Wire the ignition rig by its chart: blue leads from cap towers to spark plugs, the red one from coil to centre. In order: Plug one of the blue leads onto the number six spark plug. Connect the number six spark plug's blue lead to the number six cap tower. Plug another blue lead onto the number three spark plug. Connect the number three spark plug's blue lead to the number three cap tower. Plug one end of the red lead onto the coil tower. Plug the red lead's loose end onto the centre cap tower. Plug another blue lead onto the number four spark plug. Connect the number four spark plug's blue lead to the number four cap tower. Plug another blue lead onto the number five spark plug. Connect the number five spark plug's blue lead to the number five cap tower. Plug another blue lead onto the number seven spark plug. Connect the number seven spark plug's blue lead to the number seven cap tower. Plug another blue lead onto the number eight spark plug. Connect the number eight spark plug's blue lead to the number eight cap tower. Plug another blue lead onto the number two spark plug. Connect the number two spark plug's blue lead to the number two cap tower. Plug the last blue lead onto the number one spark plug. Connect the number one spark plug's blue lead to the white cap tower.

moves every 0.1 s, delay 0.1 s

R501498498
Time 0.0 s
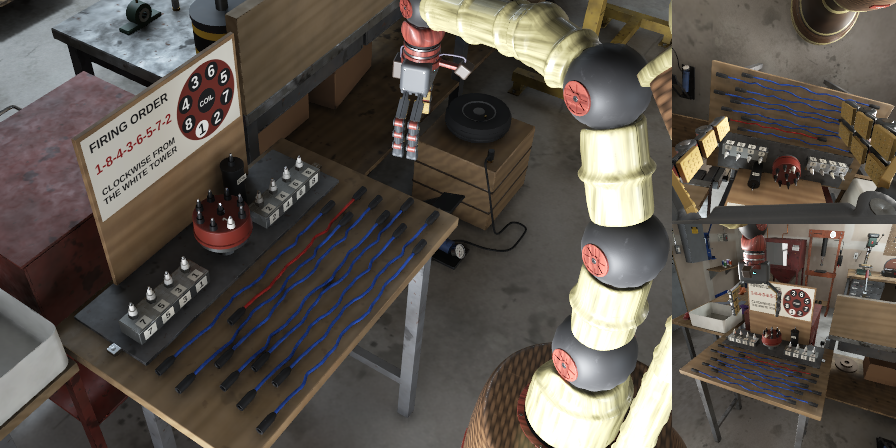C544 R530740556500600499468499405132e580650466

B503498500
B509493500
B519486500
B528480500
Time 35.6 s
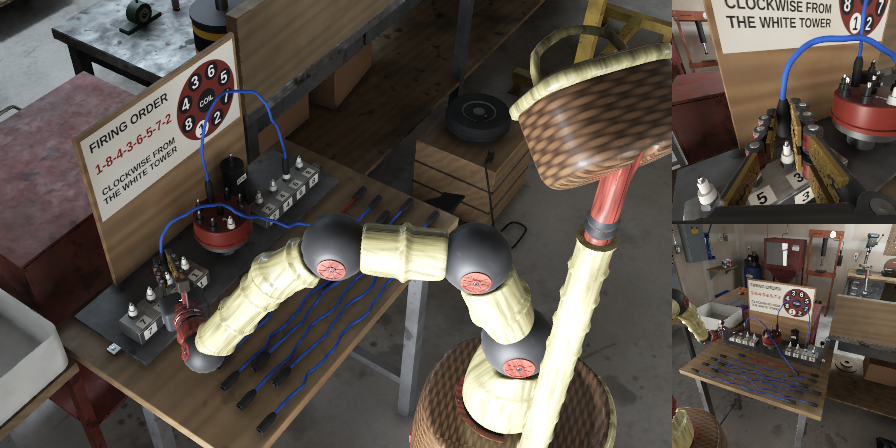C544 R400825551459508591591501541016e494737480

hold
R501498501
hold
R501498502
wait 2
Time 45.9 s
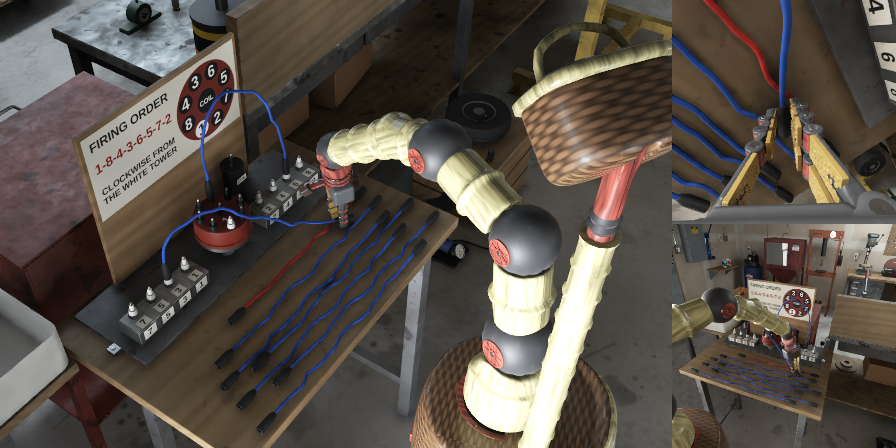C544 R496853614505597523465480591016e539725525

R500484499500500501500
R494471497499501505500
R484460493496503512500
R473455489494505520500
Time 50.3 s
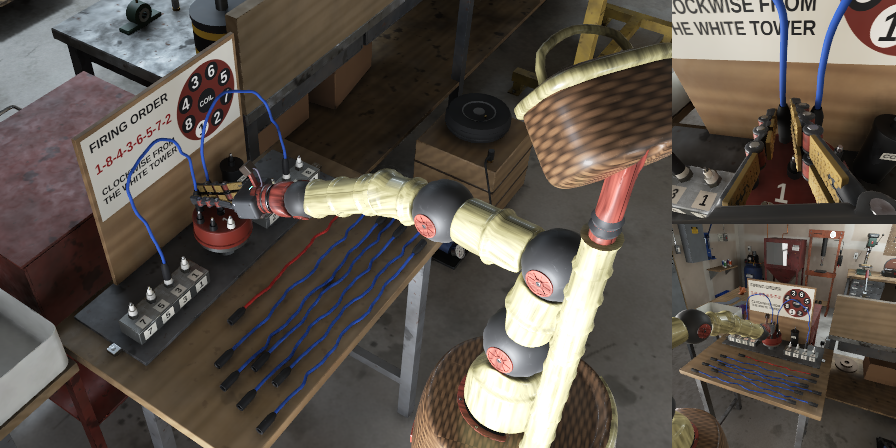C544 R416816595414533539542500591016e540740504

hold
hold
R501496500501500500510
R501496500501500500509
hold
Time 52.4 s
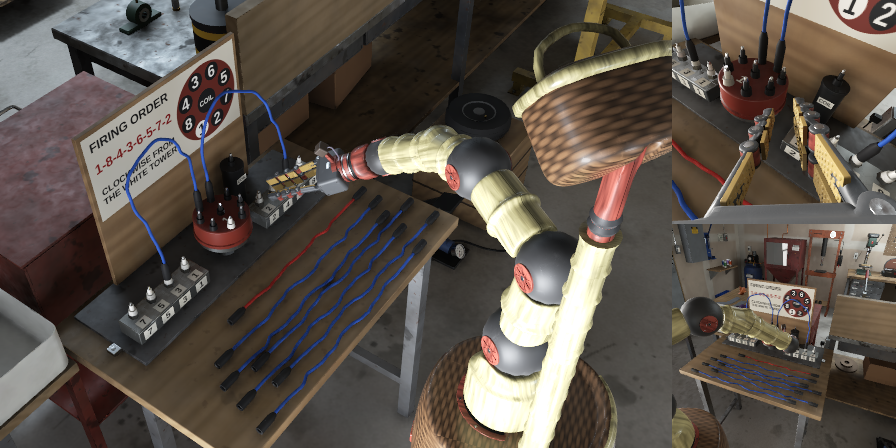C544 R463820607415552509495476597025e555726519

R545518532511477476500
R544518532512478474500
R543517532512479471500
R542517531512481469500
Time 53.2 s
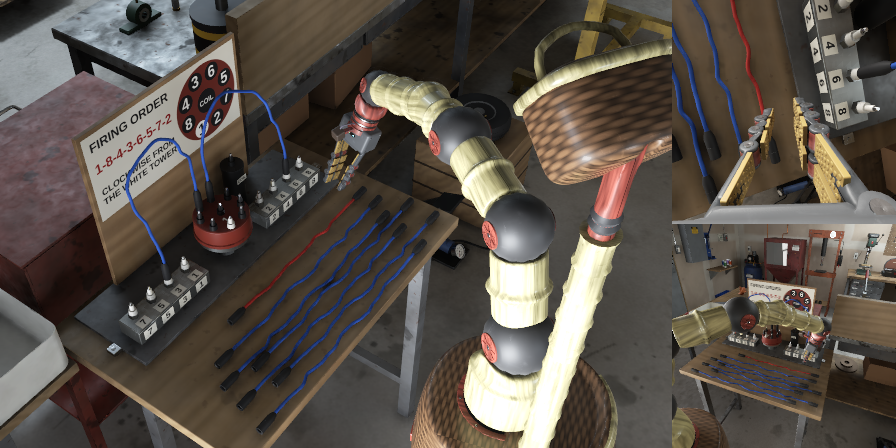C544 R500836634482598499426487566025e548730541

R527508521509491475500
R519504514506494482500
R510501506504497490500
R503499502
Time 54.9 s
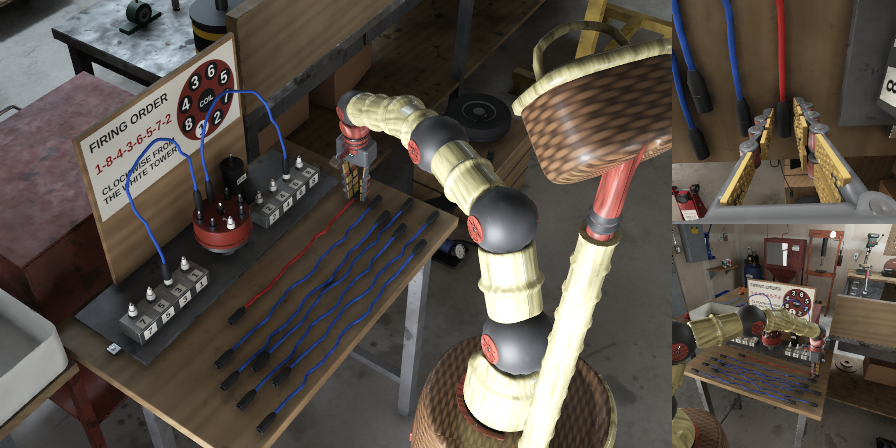C544 R507853639504600505419500558025e541739547

hold
R500498499500500500475
hold
hold
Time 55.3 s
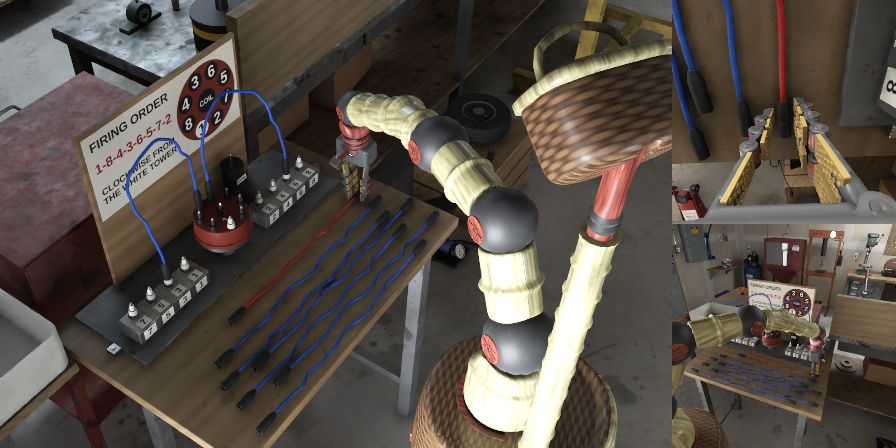C544 R506853639504600505419500558025e541739547

hold
hold
hold
hold
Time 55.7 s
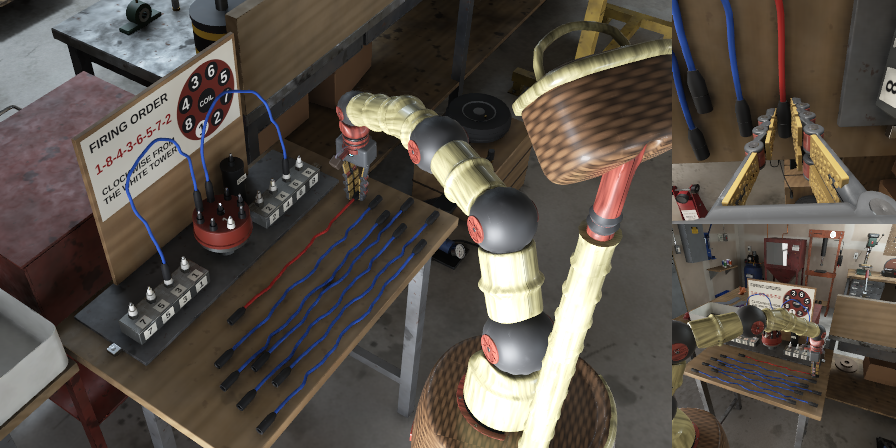C544 R506853639504600505419500558017e541739547

hold
hold
hold
R501496498
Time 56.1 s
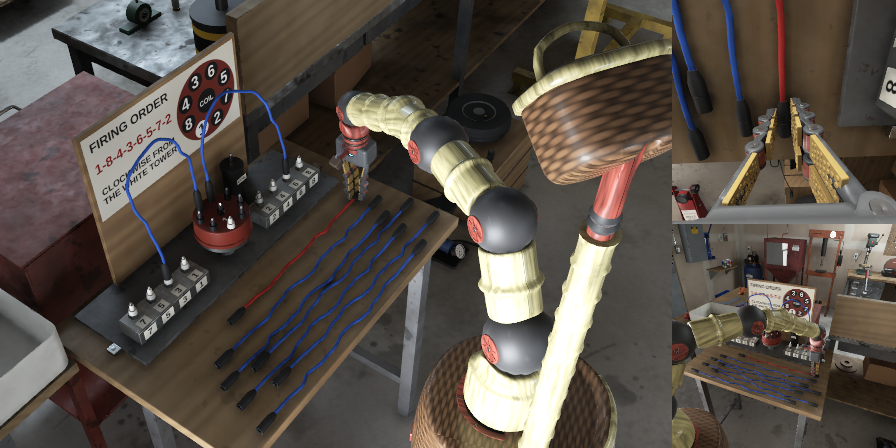C544 R506853639504600505419500558016e541739547

R500487498
R498477497499502503500
R489467494496506513500
R480463490492511523500
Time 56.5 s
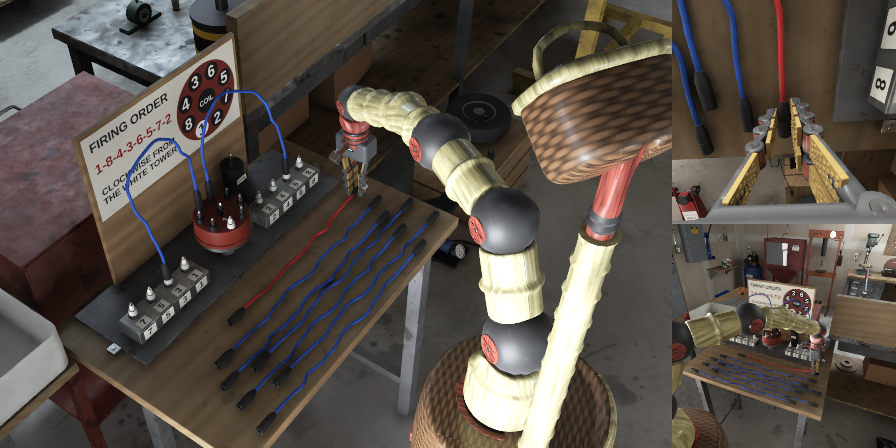C544 R505846638498600503421496561016e543735545

R473464488489514532500
R468467487488516536500
R466470487487518537500
R465469486487518537500
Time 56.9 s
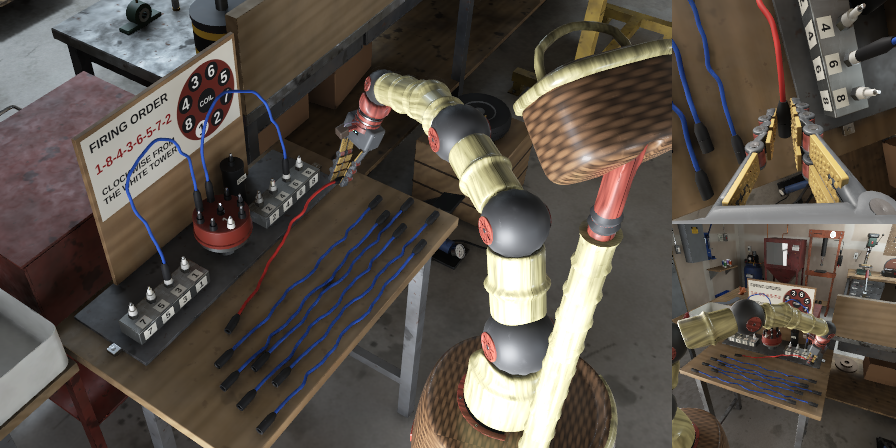C544 R492834633454589494443475578016e552730544

R466468486487519537500
R466468486487520537500
R466467486487522535500
R465467487487523534500
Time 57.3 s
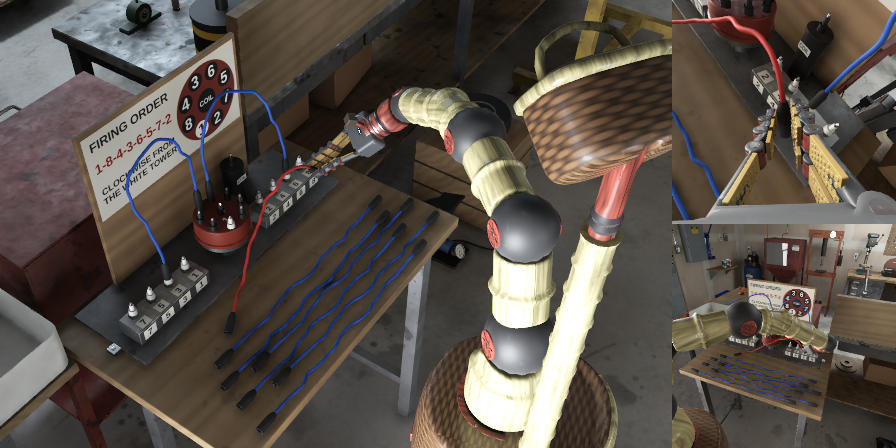C544 R478821628417556500481472594016e557730539

R464465486487524532500
R462465486487525531500
R459466489489525527500
R455471492491523523500
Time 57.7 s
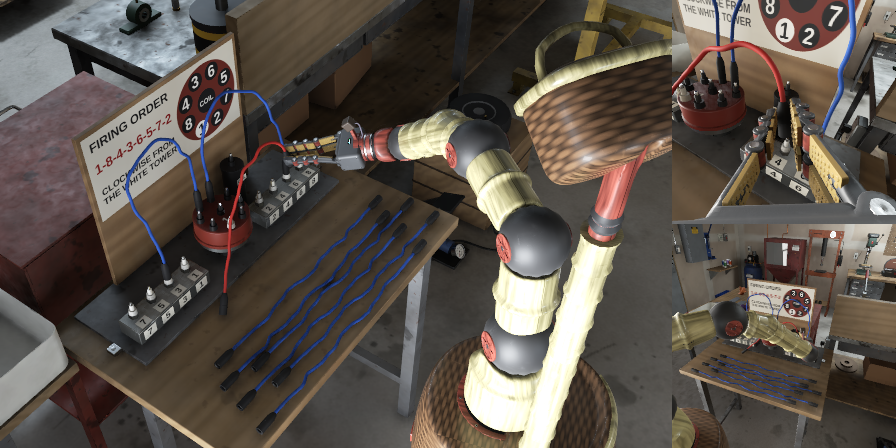C544 R461807624406517529528491596016e555729528

R452482501494517516500
R451494509496511510500
R453502516
R456505517499502502500
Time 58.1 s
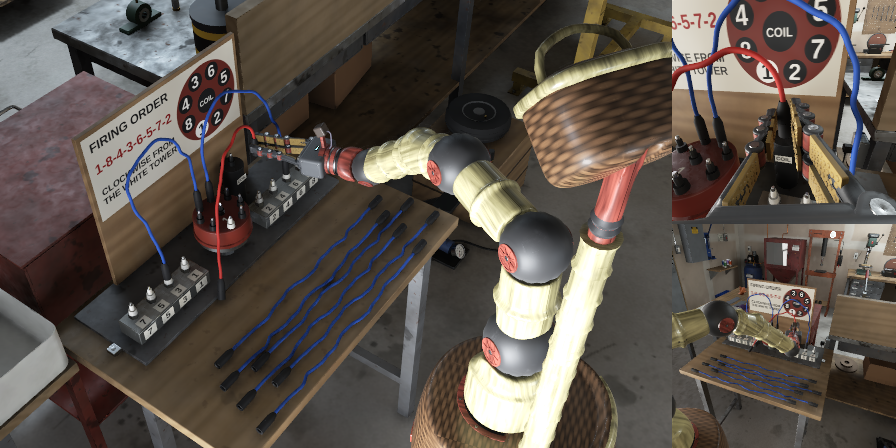C544 R443805627409508540540500592016e545734526

R464504514
R473503510
R485500504
hold
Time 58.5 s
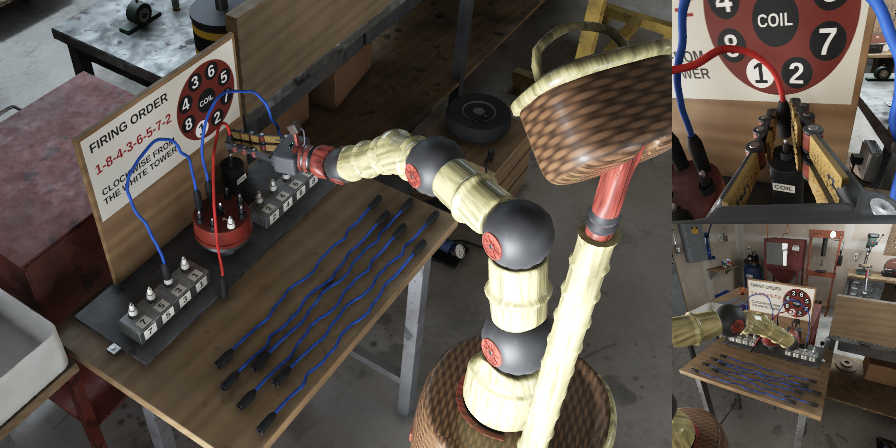C544 R432807632409508540541500591016e538739531

hold
hold
hold
R500506501499500500500
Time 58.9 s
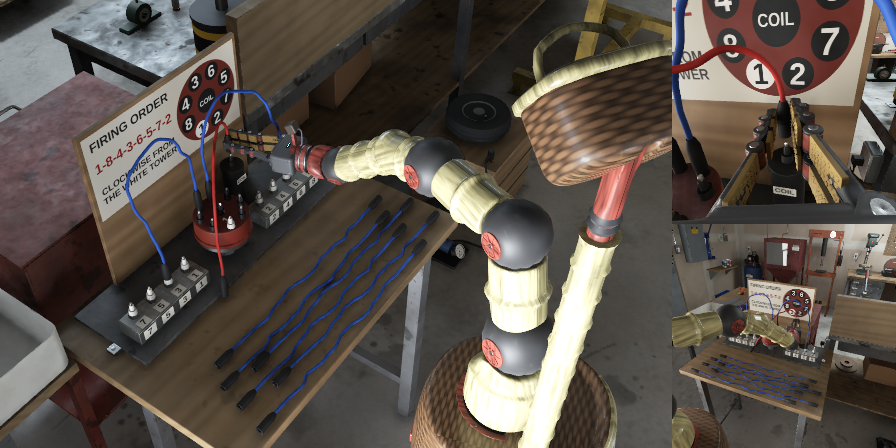C544 R432807632409508541541500591016e538739531

R501513501499500499500
R501518501
R501517499
R502517497499500498500
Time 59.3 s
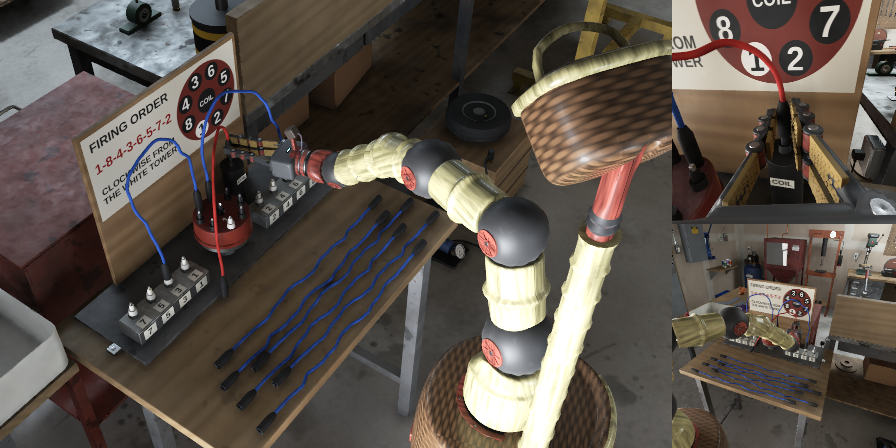C544 R432812633409508540540500591016e537742533

R502524497498501496500
R502529497497501495500
R503533496496500494500
R503533496496500493500
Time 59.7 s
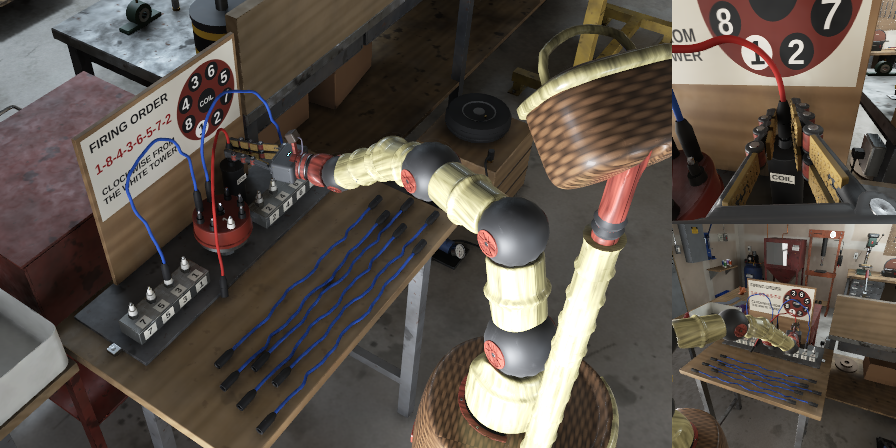C544 R432814633409508540540500592016e536744534

R503532496
R503522497496501495500
R502512498497501497500
R501504499498500499500
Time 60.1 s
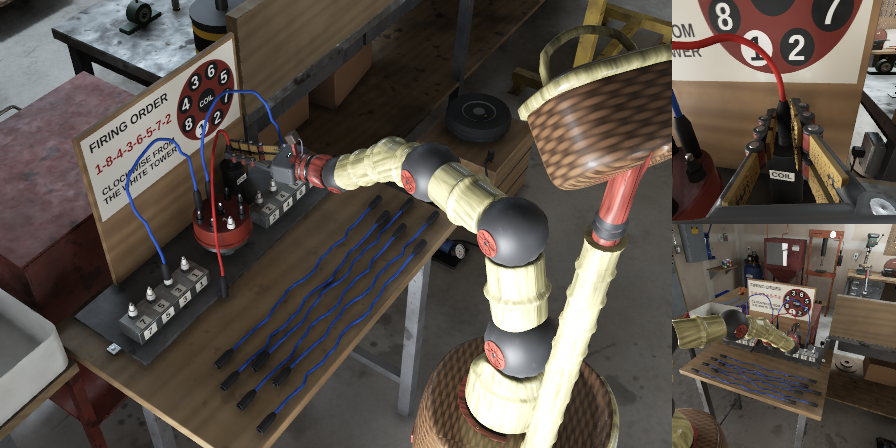C544 R432815633409509541541500591016e536744534

R501497499499500500500
R501495499
hold
hold
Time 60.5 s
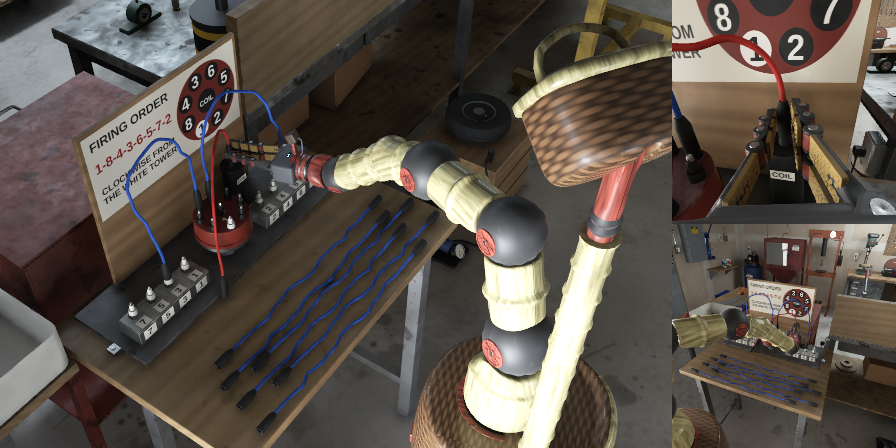C544 R432815633409509540541501591016e537743533

R501495499500500500510
R501495499500500500509
hold
hold
hold
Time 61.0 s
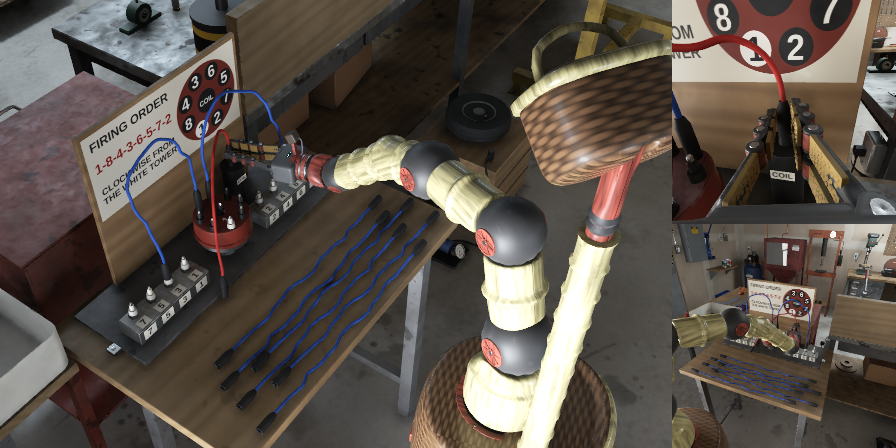C544 R432814633409509540541501591020e537743533

hold
hold
hold
R505496496
